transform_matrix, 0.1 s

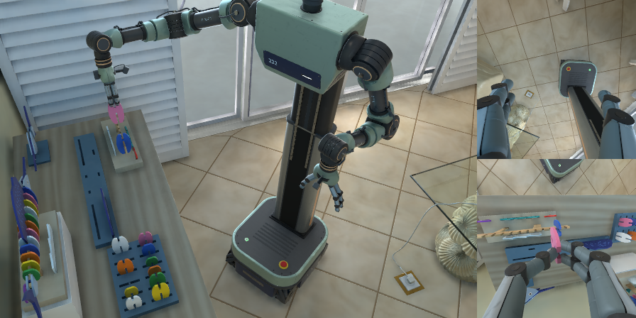R 460 -573 330, 10 18 -98, 48 86 21, 0, tips 0 -6 144, 12 12 147, -12 11 147. L 259 258 220, 0 0 -100, 0 -100 0, 126, tips 0 75 145, 12 -74 147, -12 -74 147. Base. Camera 1203 604 1375, -56 -42 -72, -62 78 3
right matrix: -0.874 0.475 0.098 0.460 0.486 0.855 0.180 -0.573 0.001 0.205 -0.979 0.330; gripper: 0.000; thumb: 0.000 -0.006 0.144; index: 0.012 0.012 0.147; middle: -0.012 0.011 0.147
left matrix: 1.000 0.000 -0.001 0.259 0.000 -1.000 0.001 0.258 -0.001 -0.001 -1.000 0.220; gripper: 0.126; thumb: 0.000 0.075 0.145; index: 0.012 -0.074 0.147; middle: -0.012 -0.074 0.147
base: 0.000 0.000 0.000

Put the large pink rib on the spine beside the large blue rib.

right matrix: -0.874 0.476 0.097 0.460 0.485 0.856 0.178 -0.573 0.002 0.203 -0.979 0.330; thumb: 0.000 0.002 0.140; index: 0.012 0.000 0.142; middle: -0.012 0.002 0.143
left matrix: 1.000 0.000 -0.003 0.259 0.000 -1.000 -0.001 0.258 -0.003 0.001 -1.000 0.220
